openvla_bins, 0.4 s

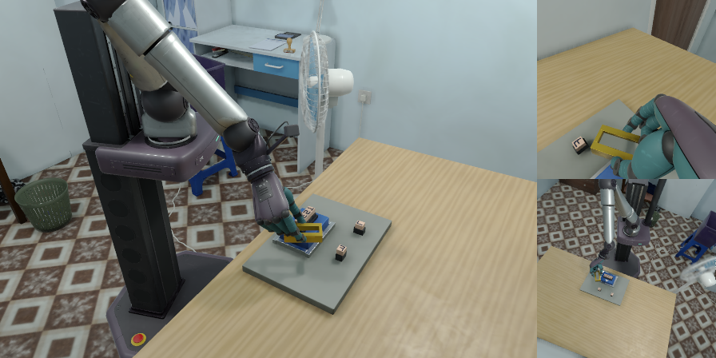R 69 105 869, 57 66 48, -5 61 -79, 20, tips 14 22 124, 15 69 125, 6 43 64, -10 41 57, -21 41 52. Camera 1424, -2 -84 -54

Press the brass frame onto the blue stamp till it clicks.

133 111 151 140 41 72 13 128 128 128 128 128 128 128 129 127 128 128 128 128 129 127
